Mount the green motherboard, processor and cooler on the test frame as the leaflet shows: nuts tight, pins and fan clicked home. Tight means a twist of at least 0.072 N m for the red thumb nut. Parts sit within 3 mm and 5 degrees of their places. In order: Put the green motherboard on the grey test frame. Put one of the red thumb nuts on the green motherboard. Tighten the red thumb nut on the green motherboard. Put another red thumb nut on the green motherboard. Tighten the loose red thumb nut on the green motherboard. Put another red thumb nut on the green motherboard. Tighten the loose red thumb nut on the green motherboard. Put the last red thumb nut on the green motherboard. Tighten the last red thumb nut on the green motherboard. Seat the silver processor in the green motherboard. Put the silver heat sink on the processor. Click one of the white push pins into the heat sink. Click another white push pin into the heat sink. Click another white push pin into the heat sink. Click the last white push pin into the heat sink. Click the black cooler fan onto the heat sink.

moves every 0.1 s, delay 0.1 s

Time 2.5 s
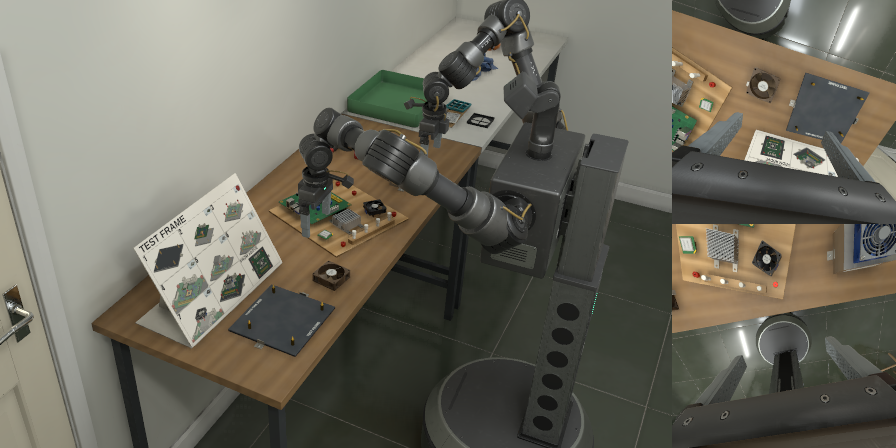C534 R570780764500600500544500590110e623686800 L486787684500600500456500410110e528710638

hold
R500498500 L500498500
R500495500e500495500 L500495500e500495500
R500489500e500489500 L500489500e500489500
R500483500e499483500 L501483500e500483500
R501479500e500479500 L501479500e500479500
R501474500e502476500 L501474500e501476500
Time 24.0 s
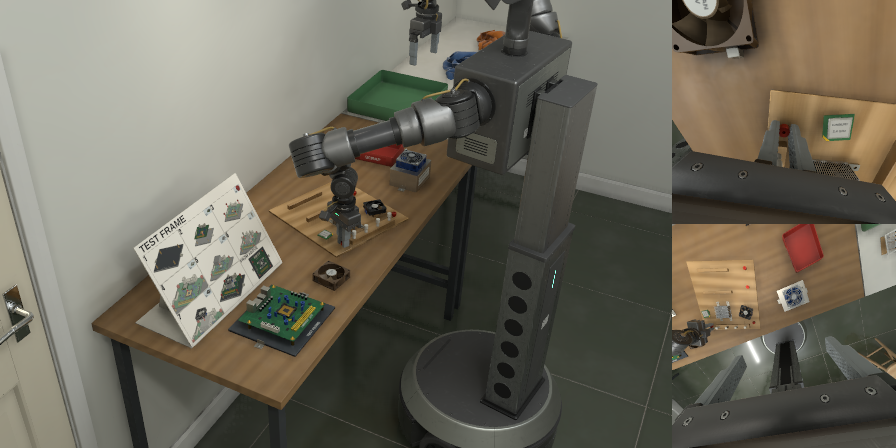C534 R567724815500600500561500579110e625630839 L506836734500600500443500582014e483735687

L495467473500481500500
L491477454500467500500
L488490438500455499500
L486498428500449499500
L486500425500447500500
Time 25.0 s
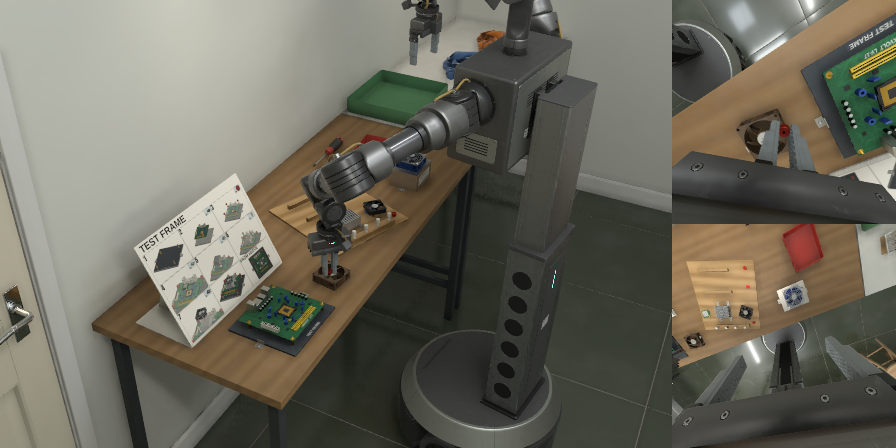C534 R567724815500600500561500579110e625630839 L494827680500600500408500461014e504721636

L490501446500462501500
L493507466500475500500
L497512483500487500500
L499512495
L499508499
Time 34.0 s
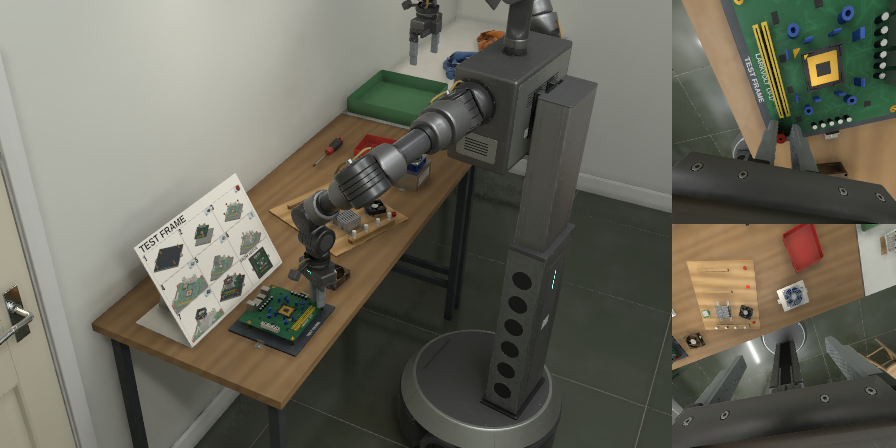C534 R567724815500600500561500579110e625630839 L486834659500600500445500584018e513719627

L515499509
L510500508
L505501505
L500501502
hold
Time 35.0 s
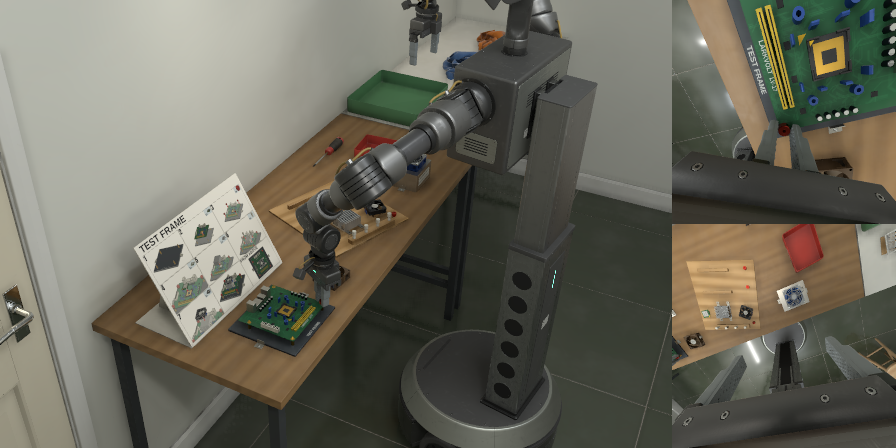C534 R567724815500600500561500579110e625630839 L490835661500600500445500584015e513719627

hold
L500500500500501500500
L500500500500505500500
L500500500500511500500
L500500500500517500500
L500500500500521500500
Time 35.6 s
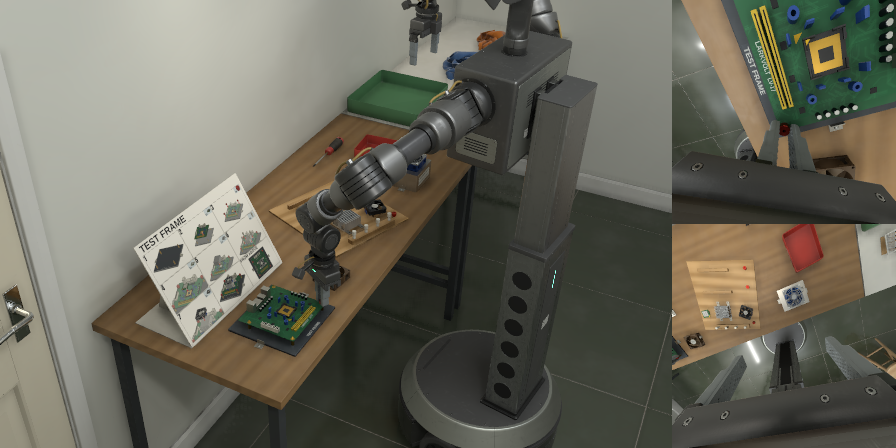C534 R567724815500600500561500579110e625630839 L490835661500600500453500588014e513719627

L500500500500522500500
L500500500500520500500
L500500500500512500500
hold
hold
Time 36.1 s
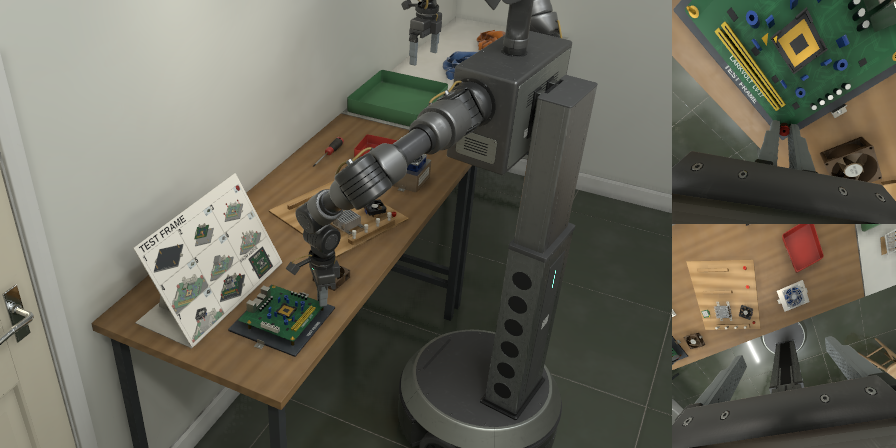C534 R567724815500600500561500579110e625630839 L490835661500600500479500598014e513719627

L500500500500501500500
hold
L500500500500501500512
hold
hold
L500500500500500500500
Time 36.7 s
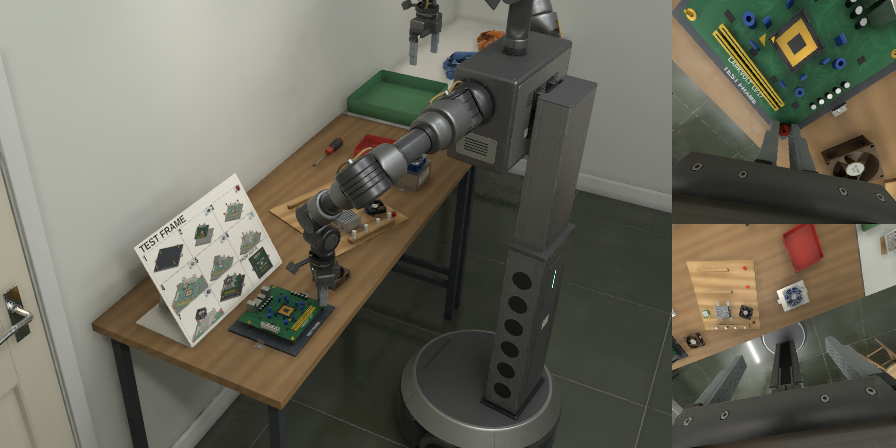C534 R567724815500600500561500579110e625630839 L490835661500600500480500598022e513719627

hold
hold
L501495501
L501486502
L504479508
L509478520500498500500
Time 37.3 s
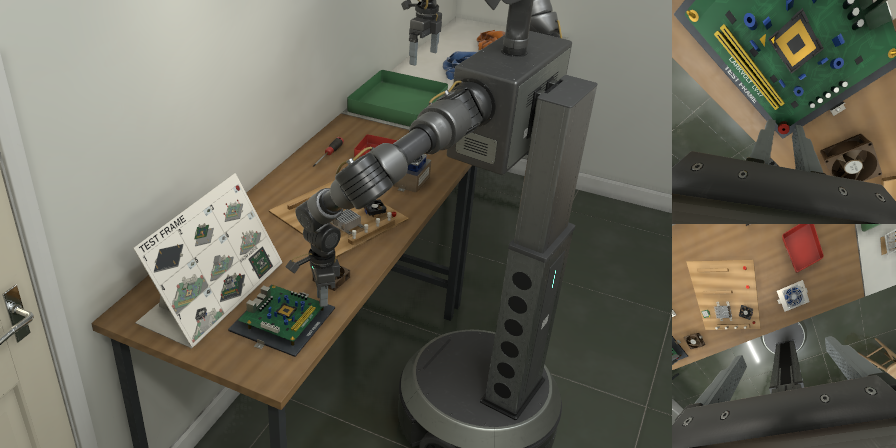C534 R567724815500600500561500579110e625630839 L490833661500600500480500598026e514718627

L517483536500497500503
L524492551500496500500
L529498561500496500500
L531500567500496500500
L531500567500495499500e463531545
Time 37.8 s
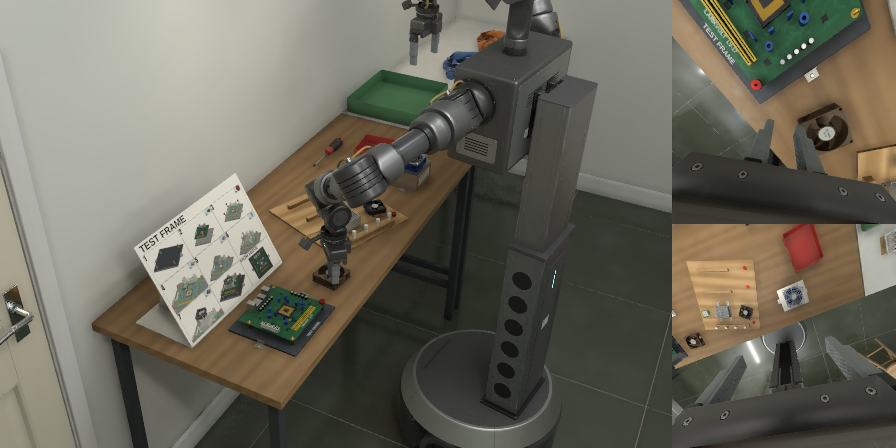C534 R567724815500600500561500579110e625630839 L499826679500600500475500597029e509721631

L531500567500495499500e460532556
L532500567500495500500e460533568
L532500567500495500500e460527580
L533500568500495500500e460515596
L531500566500495499500e466499608
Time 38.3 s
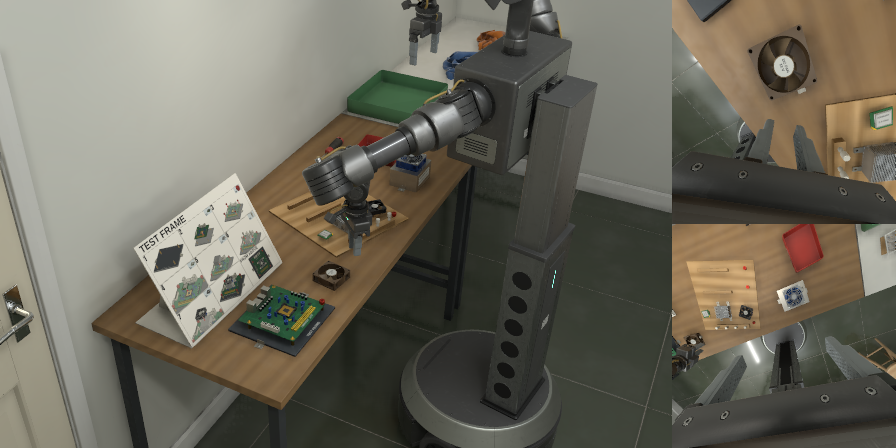C534 R567724815500600500561500579110e625630839 L516826714500600500467500595029e488737669

L532499567500495500500e475492616
L531499566499495500500e488489615
L532499566499495500500e502493608
L532500566500495499500e513497593
L532500565500495499500e522493588
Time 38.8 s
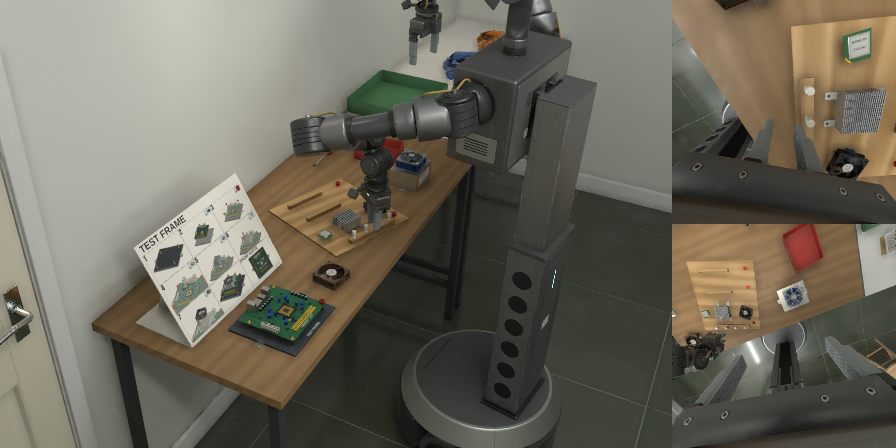C534 R567724815500600500561500579110e625630839 L530826743500600500461500592029e483734713

L532500565500495500500e526492581
L528502559500496500500e529498566
L524509549501496500500e526508546
L516516533e519513527
L508520516
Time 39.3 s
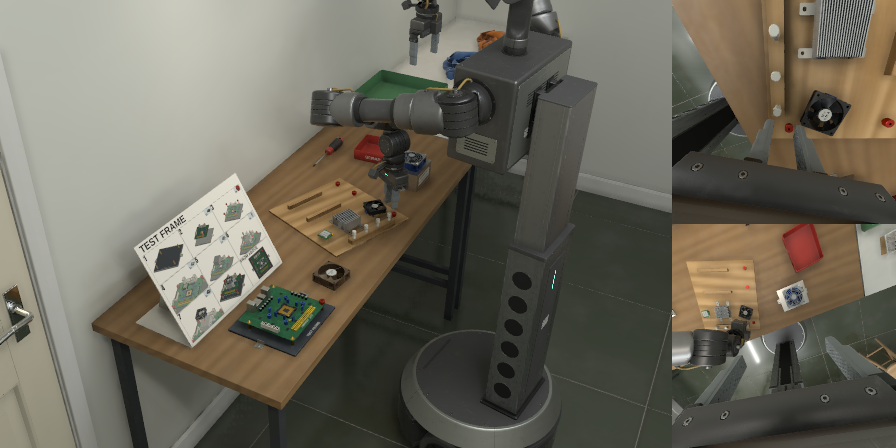C534 R567724815500600500561500579110e625630839 L546828773500600499453500588029e497734750

L502518504
hold
L500503500
hold
hold
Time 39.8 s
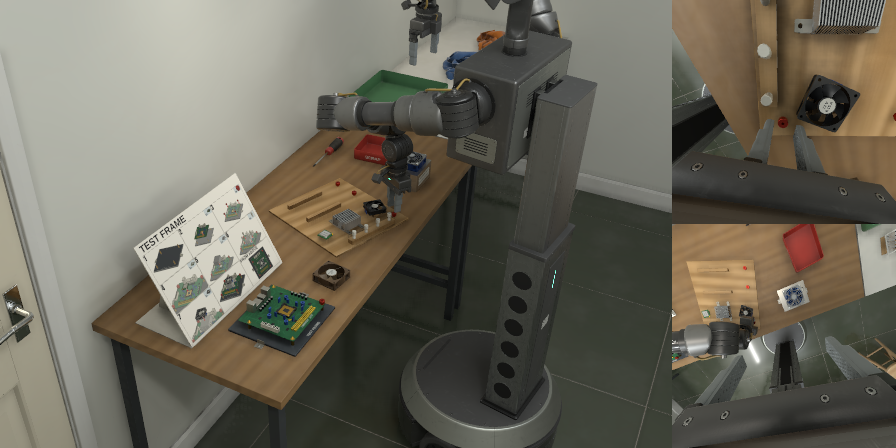C534 R567724815500600500561500579110e625630839 L547834776500600500453500588029e499738750

L501506499
L501513498
L500517498
L500515499
L500509500
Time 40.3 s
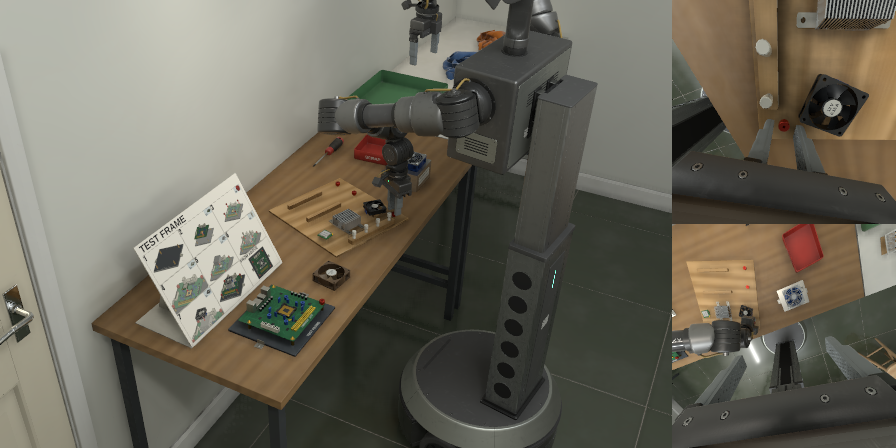C534 R567724815500600500561500579110e625630839 L547839775500600500453500588029e500742749

hold
hold
L500500499500500500480
hold
hold
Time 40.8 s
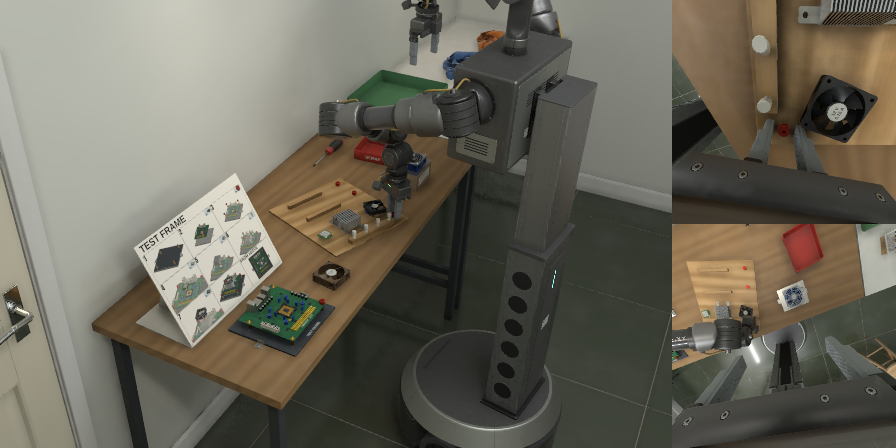C534 R567724815500600500561500579110e625630839 L547840775500600500453500588028e500743749

hold
hold
hold
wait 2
L500489500
L499477499500499500500
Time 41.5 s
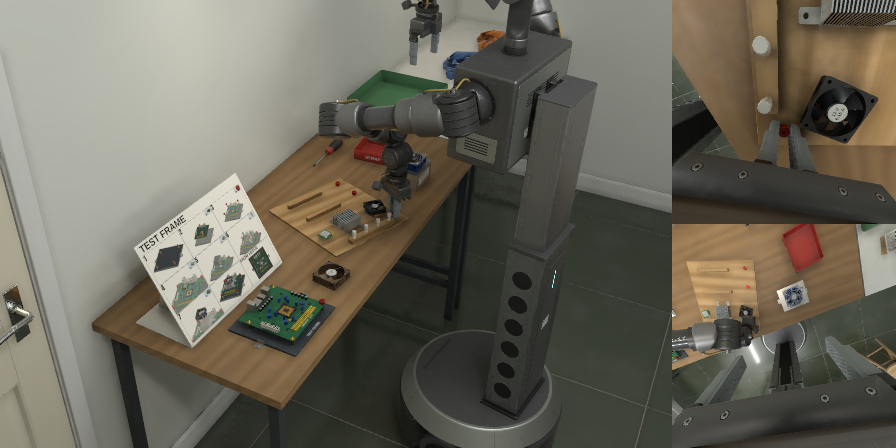C534 R567724815500600500561500579110e625630839 L547840775500600500453500588014e500743749

L495463494500495500500
L488458484499489500500
L476466468499479500500e474471468
L465479454500470499500e470479446
L458492444500464499500e469487428
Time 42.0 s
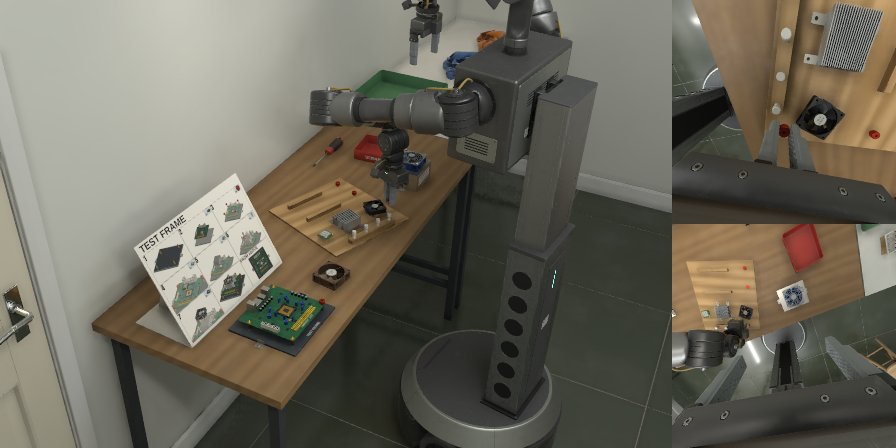C534 R567724815500600500561500579110e625630839 L541824768500600500437500578014e493731744

L455497441500462500500
L455500440500462500500
L456501440499461500500
L456500440500461500500
L455500440500461500500e506487407
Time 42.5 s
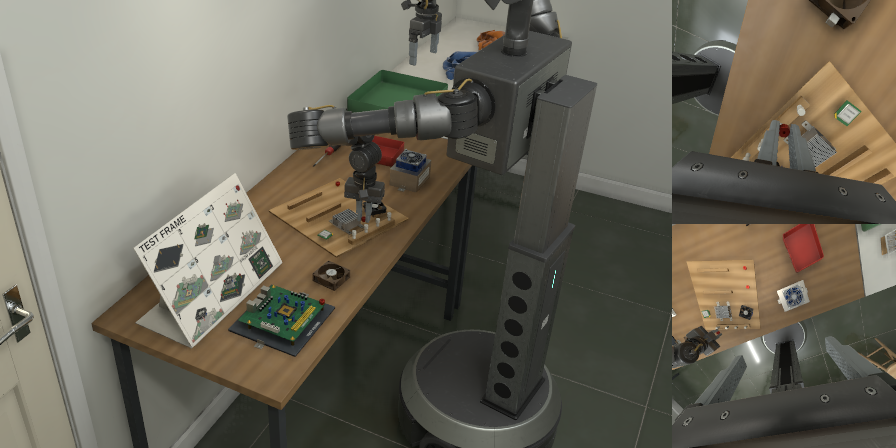C534 R567724815500600500561500579110e625630839 L519823740501600500403501525014e481727705

L454500441500461500500
L455500441499461500500
L455500441499461500500
L455500441500461501500
L455500441500461501500
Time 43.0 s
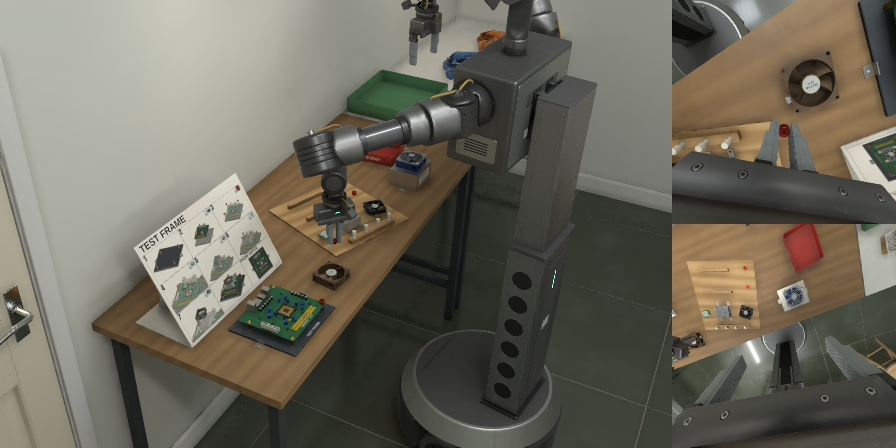C534 R567724815500600500561500579110e625630839 L496823712501600500408501460014e487722664

L455500441500461501500e527490454
L455500440500461500500
L455499440499461500500
L455500441499461500500
L454500441499461501500
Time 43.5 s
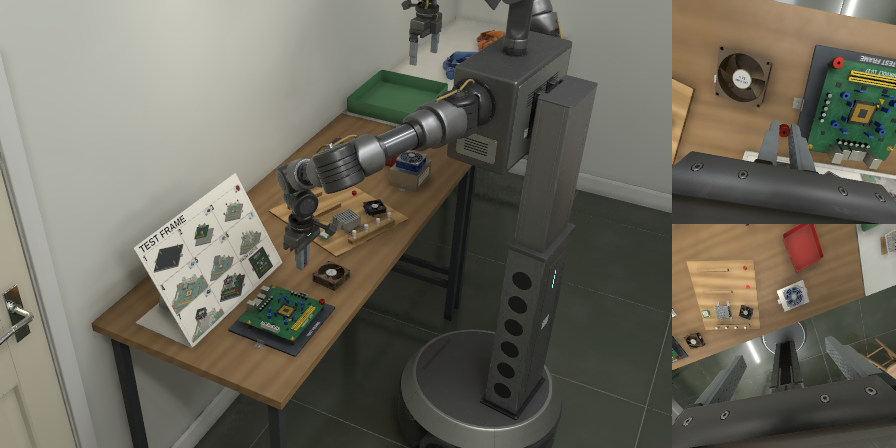C534 R567724815500600500561500579110e625630839 L472823681501600501457501409014e501718640

L454500441500461501500
L455499440500461501500
L456500441500462500500
L457501444499463500500
L464506455499469500500e482510523
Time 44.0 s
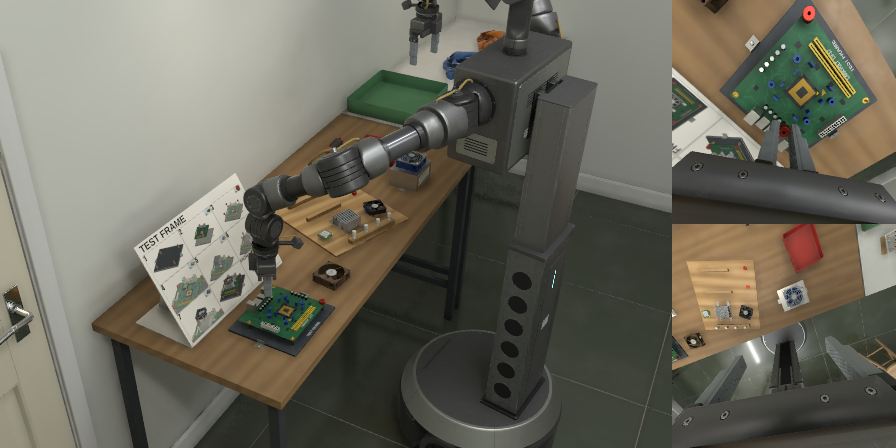C534 R567724815500600500561500579110e625630839 L450823652500600501521501402014e500720641

L473513466499477501500e483512524
L484519481499487501500e486514521
L493521492e492517515
L499517499499499500500e497514509
L501510500e499507504
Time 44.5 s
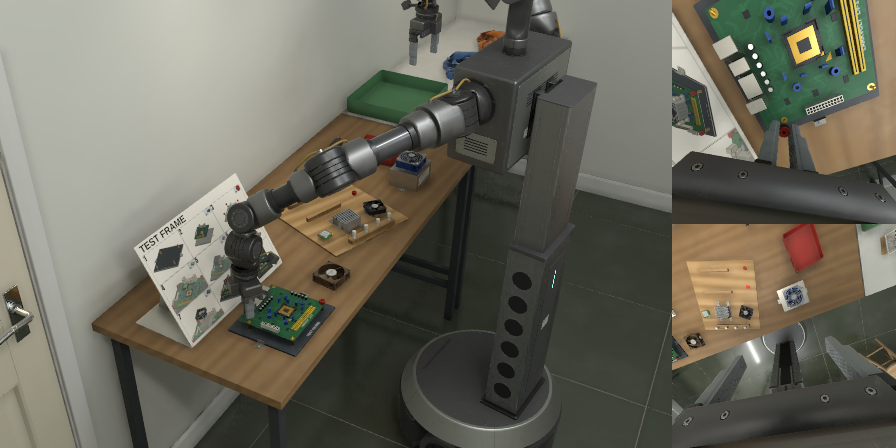C534 R567724815500600500561500579110e625630839 L442831643500600500542500409014e495727650

hold
hold
hold
hold
L500501500
L500504500
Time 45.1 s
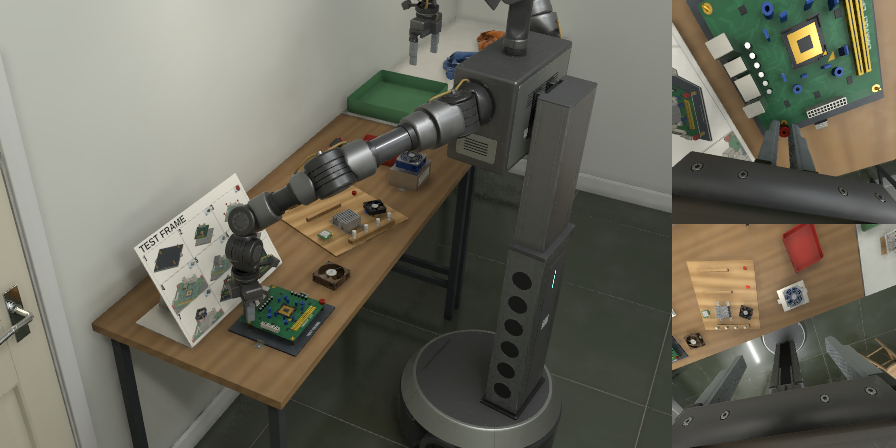C534 R567724815500600500561500579110e625630839 L442832643500600500542500409014e495727650

L500506500500504500500
L500506500500512500500
L500504501500518500500
L500504501500521500500
L500503501500528500500
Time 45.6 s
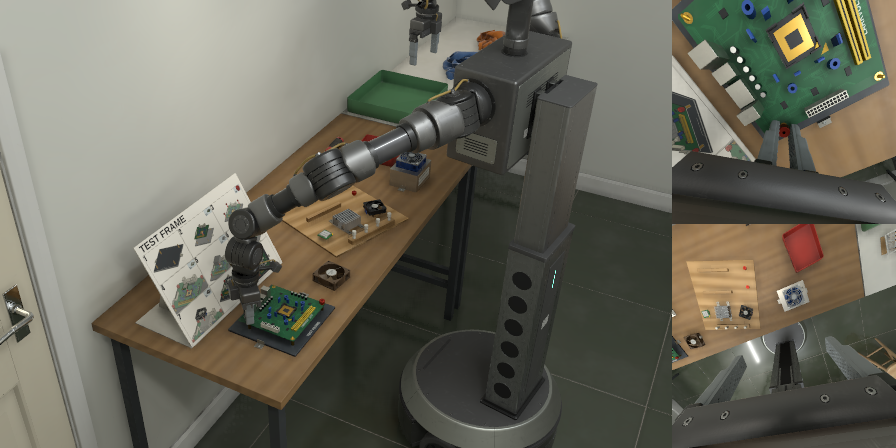C534 R567724815500600500561500579110e625630839 L442834643500600500527500404015e494729651

L500503500500541500500
L500502500500552500500
L500502500500557500500
L500502500500558500500
L500501500500558500500
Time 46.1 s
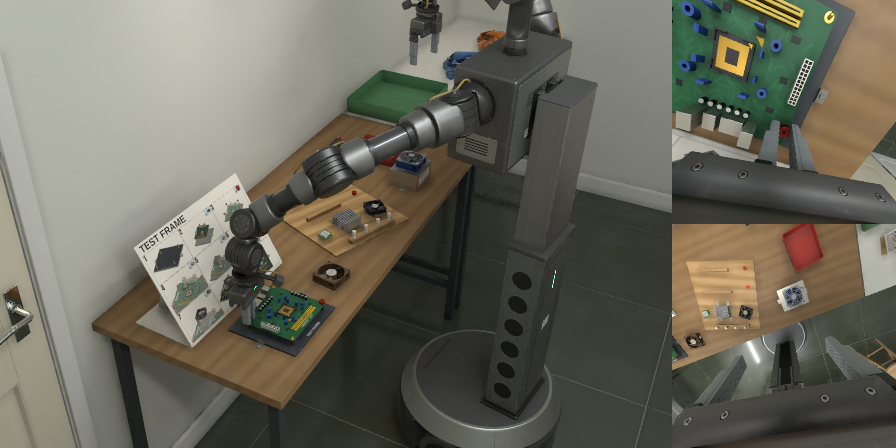C534 R567724815500600500561500579110e625630839 L442834643500600500454500411014e493728652

L500501500499557500500
L500501500499557500500
L500502500500552500500
L500502500500535500500
hold
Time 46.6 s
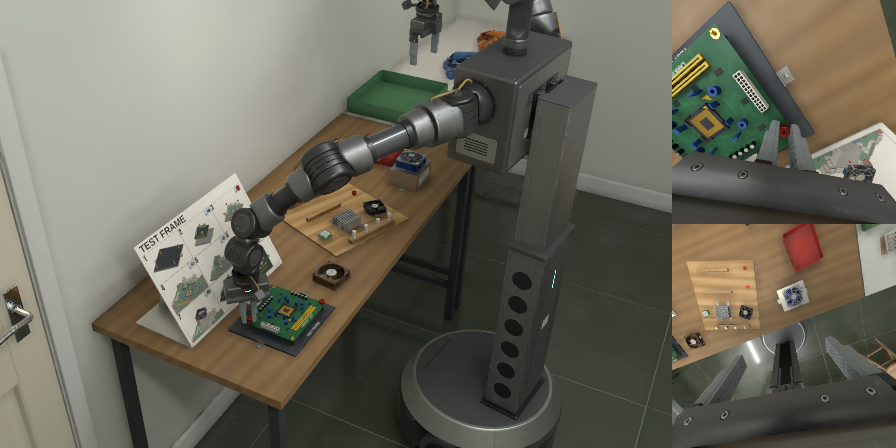C534 R567724815500600500561500579110e625630839 L442834643500600500402500481014e492725653

hold
hold
L500500500500500500500
hold
hold
hold
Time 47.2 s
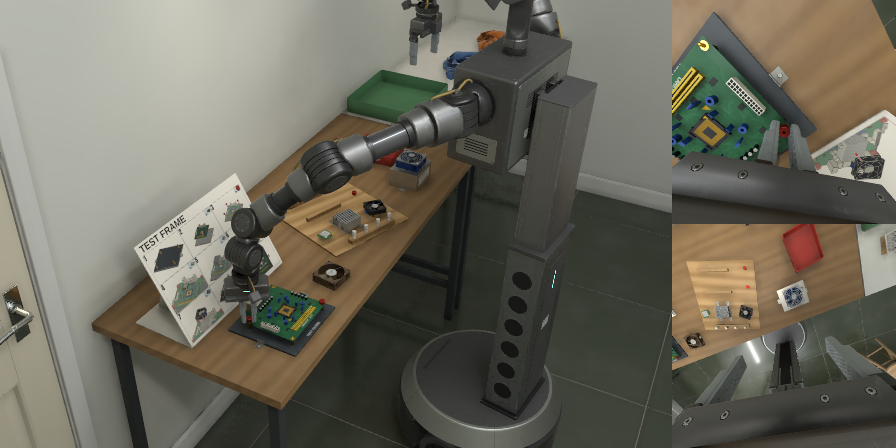C534 R567724815500600500561500579110e625630839 L442834643500600500401500488014e492725653

hold
L500500500500500500510
L500500500500500500503
L500500496
L502500489
L504500485
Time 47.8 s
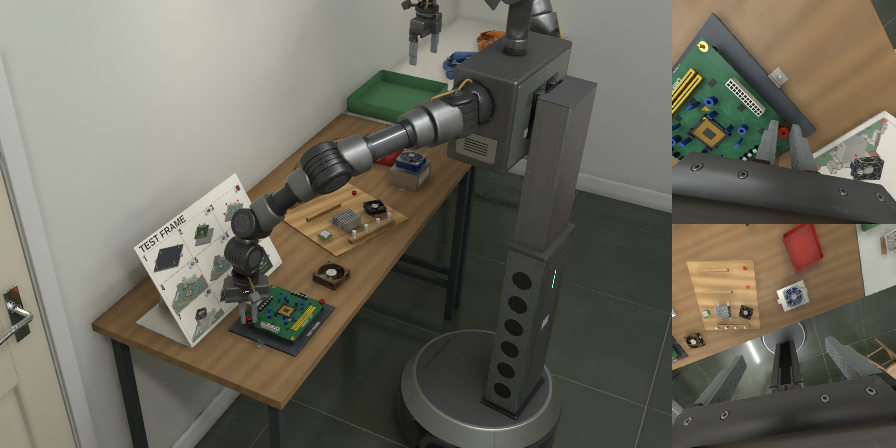C534 R567724815500600500561500579110e625630839 L442835642500600500401500488017e492725653

L505500490e507504492
L504499505
L500499524
L495499532e496502507
L493499527e494506511
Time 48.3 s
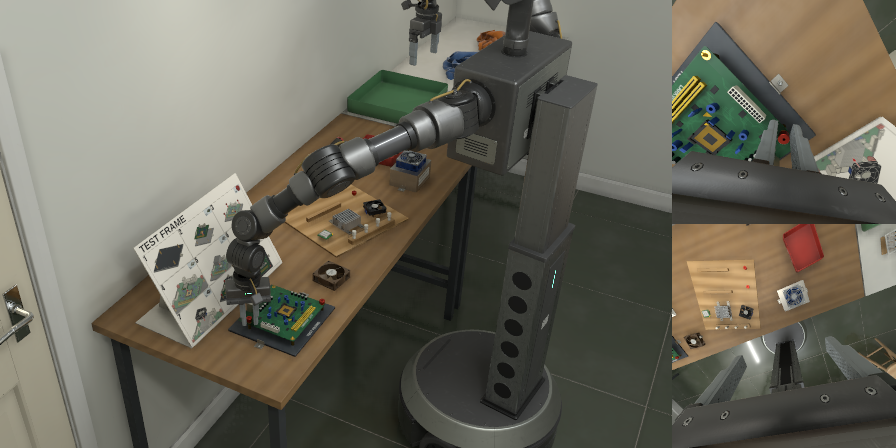C534 R567724814500600500561500579110e625630839 L442835643499600500401499488018e494726651

L495499503e498510507
L499499477
L505501468
L507501474
L506501499
